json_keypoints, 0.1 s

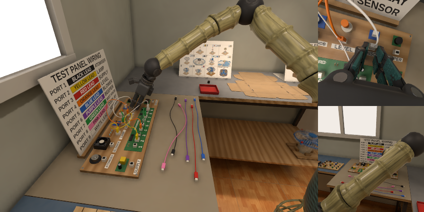R 850 -405 30, 43 -3 -90, -1 -100 2, 22. Camera 600 305 462, 15 -85 -51, -98 -17 0
{"arm": {"points": [798.0, -401.7, 138.5, 850.4, -384.0, 29.9, 849.9, -426.1, 31.0]}}

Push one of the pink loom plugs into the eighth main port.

{"arm": {"points": [792.5, -402.0, 155.9, 844.5, -384.4, 47.1, 844.1, -426.5, 48.2]}}
